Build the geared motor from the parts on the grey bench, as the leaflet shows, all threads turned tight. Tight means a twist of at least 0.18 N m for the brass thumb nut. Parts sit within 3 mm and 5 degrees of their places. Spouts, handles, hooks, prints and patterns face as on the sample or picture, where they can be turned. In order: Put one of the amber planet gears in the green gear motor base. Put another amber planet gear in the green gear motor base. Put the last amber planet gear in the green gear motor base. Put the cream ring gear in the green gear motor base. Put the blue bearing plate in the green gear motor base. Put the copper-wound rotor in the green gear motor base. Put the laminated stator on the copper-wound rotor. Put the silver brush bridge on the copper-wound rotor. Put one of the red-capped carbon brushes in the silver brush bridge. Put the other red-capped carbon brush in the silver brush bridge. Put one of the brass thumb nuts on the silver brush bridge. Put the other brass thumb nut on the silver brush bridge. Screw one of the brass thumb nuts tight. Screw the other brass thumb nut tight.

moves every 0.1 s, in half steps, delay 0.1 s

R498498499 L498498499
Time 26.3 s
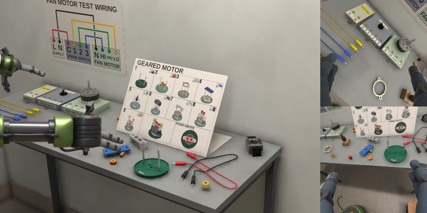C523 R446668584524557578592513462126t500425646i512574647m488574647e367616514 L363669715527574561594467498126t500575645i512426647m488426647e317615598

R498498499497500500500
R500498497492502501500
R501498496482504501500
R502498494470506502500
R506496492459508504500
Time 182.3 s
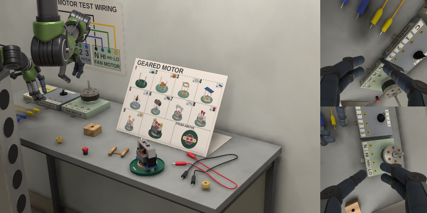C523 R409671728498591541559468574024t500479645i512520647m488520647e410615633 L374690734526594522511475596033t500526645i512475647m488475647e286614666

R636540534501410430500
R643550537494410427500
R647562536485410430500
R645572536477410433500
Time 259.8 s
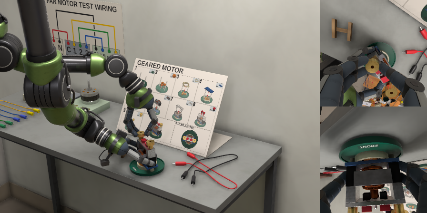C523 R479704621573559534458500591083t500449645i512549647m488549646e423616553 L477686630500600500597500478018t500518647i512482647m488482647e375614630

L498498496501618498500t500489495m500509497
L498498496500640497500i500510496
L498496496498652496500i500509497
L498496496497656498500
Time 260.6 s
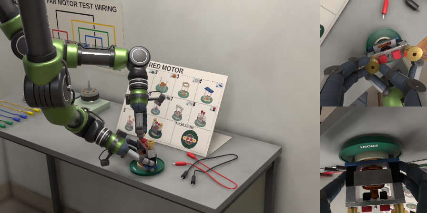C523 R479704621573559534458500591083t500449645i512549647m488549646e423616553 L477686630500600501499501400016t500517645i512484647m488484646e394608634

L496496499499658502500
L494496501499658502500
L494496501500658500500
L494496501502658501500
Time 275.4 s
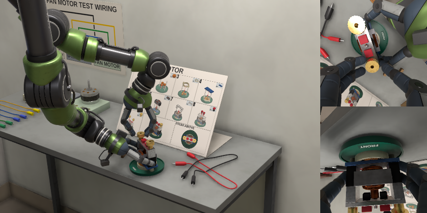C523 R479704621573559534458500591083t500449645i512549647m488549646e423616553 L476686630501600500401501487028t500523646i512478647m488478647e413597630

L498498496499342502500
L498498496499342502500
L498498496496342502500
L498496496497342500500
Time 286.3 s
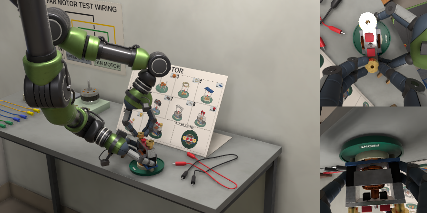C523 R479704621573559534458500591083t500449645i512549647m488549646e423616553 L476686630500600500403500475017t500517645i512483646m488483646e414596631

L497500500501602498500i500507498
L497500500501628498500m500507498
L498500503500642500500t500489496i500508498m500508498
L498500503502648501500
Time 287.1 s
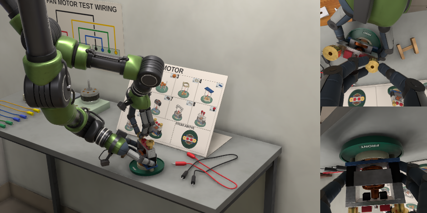C523 R479704621573559534458500591083t500449645i512549647m488549646e423616553 L476686631500600499444501583016t500516645i512483646m488484646e405602624

L500500500501652498500
L500500500501652498500
L501500498502650497500
L500500497501650496500
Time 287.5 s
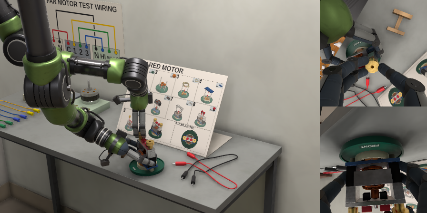C523 R479704621573559534458500591083t500449645i512549647m488549646e423616553 L477686631499600499520501598016t500516645i512483646m488483646e391609624

L498500496501650496500
L498498496501638496500
L498498496499616494500
L498498499499582494500
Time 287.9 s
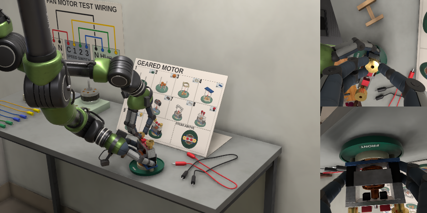C523 R479704621573559534458500591083t500449645i512549647m488549646e423616553 L477686631498600500583502555016t500516645i512483646m488484646e379614627

hold
hold
hold
hold
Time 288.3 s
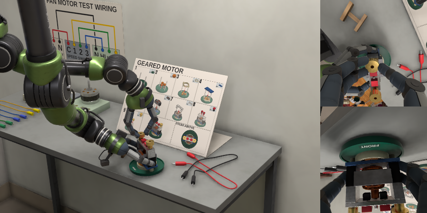C523 R479704621573559534458500591083t500449645i512549647m488549646e423616553 L477686631500600500597500525016t500516645i512483646m488484646e375614628

hold
Lt500490497
Lt500495499i500504499m500503499
Lt500501500i500499500m500499500
Lt500502500i500498500m500498500
Lt500503500i500497500m500497500
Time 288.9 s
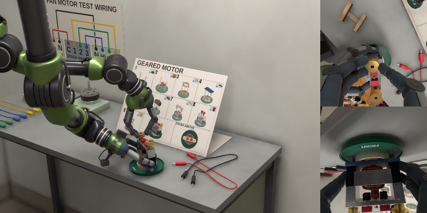C523 R479704621573559534458500591083t500449645i512549647m488549646e423616553 L477686631500600500597500523017t500517646i512482646m488483647e375614628

Lt500503500i500496500m500496500
Lt500503500i500497500
Lt500503500i500499500
hold
Lt500502500i500499500m500499500
hold
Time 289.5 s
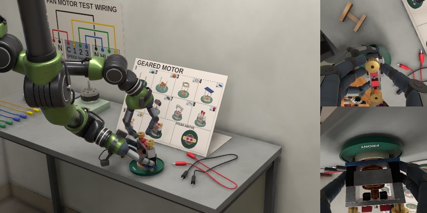C523 R479704621573559534458500591083t500449645i512549647m488549646e423616553 L477686631500600500597500523026t500522646i512479646m488479647e375614628

L498498499500486500500
L498494499500464500500
L498494499502430501500
L499494502502396501500
L498496503502370501500
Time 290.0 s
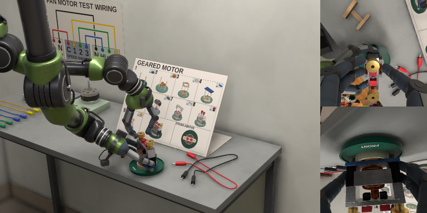C523 R479704621573559534458500591083t500449645i512549647m488549646e423616553 L477686631500600500593500537028t500523646i512478646m488478647e376614628

L499496504503352500500
L500496503503344500500
L499496502503342500500
L497496500503342500500
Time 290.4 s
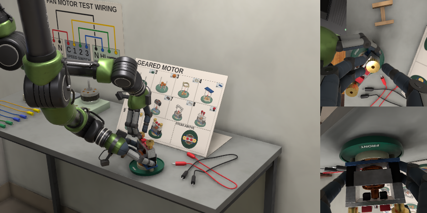C523 R479704621573559534458500591083t500449645i512549647m488549646e423616553 L476686631499600499546501589029t500523646i512478646m488478647e385612625

L494496501504342501500
L494496501503342502500
L494496501503342502500
L493496500500342503500
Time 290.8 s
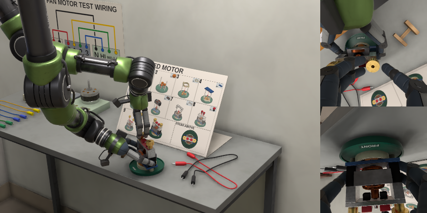C523 R479704621573559534458500591083t500449645i512549647m488549646e423616553 L476686631501600499464501593029t500523646i512478646m488478647e400605624

L494496498500342503500
L494496498500342503500
L497498498500342503500
L498500499500354503500
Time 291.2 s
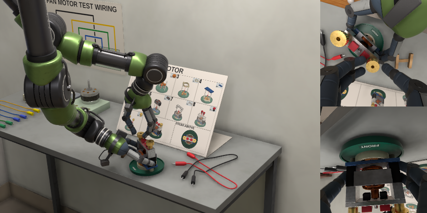C523 R479704621573559534458500591083t500449645i512549647m488549646e423616553 L476686630501600500407501536029t500523646i512478646m488478647e411598627

L498500499499376504500
L498500499498410503500
L497500500499446502500
L497500500
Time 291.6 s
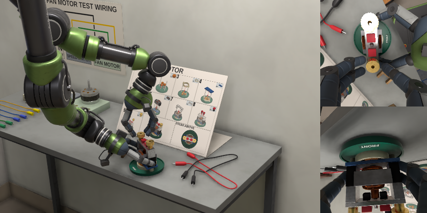C523 R479704621573559534458500591083t500449645i512549647m488549646e423616553 L476686630500600501405500467029t500523646i512478646m488478647e413596632

hold
hold
hold
hold
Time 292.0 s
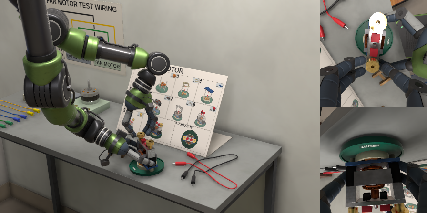C523 R479704621573559534458500591083t500449645i512549647m488549646e423616553 L476686630500600500410500457029t500523646i512478646m488478647e413597632

L498502499503500492500t500494500i500504501m500505500
Ri500477497 L497506498505500486500
L495506496505500486500t500494500i500505500m500505500
Lt500499500i500506500m500505500
Li500506500m500501500
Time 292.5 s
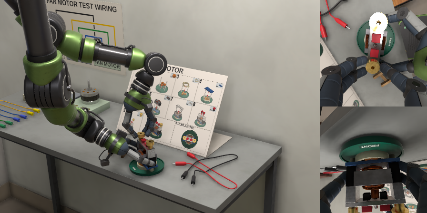C523 R479704621573559534458500591083t500449645i512549646m488549646e423616553 L476687630504600502410505457020t500519646i512481647m488482647e409600632

Li500506500
Lt500485494i500509496m500510496
L497500500500502500500t500475488i500516492m500519492
L497498500500510500500t500473486i500518491m500520491
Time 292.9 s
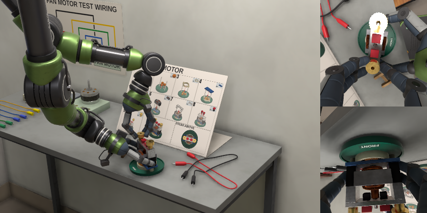C523 R479704621573559534458500591083t500449645i512549646m488549646e423616553 L476687630506600503410507457017t500518646i512485647m488483647e407601632

L497498500500522500500t500476488m500520492
L497496500501540498500
L497496500501554498500t500477489
L497496500500566500500t500474487i500521490m500522491
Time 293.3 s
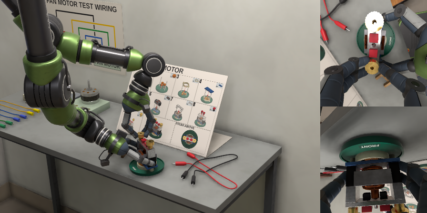C523 R479704621573559534458500591083t500449645i512549646m488549646e423616553 L476687630507600502406507465014t500516644i512485646m488484646e408600631

L497496500500570500500t500471484i500524488m500524489
L497498500500572500500t500468482i500526487m500527488
L497498500500572500500m500526488
L497500500500572500500i500528486m500525488
